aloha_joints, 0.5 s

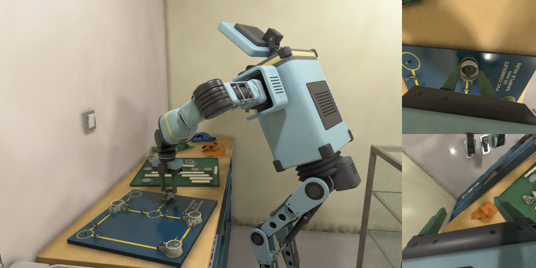R joints 106 45 -60 140 102 -110 96, 318 -181 1006, 0 0 -100, 0 100 0, 110. L joints 92 103 -98 118 -101 60 -60, 274 537 782, -2 1 -100, -97 -23 1, 42. Torso joints 405. Base. Camera -497 1261 1249, 62 -75 -23, -77 -64 -2
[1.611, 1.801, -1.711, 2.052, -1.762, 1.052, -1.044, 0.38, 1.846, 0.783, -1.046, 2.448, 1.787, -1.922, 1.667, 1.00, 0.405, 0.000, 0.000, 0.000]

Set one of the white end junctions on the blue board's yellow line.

[1.594, 1.781, -1.729, 2.035, -1.778, 1.019, -1.030, 0.28, 1.846, 0.783, -1.046, 2.448, 1.787, -1.922, 1.667, 1.00, 0.405, 0.000, 0.000, 0.000]
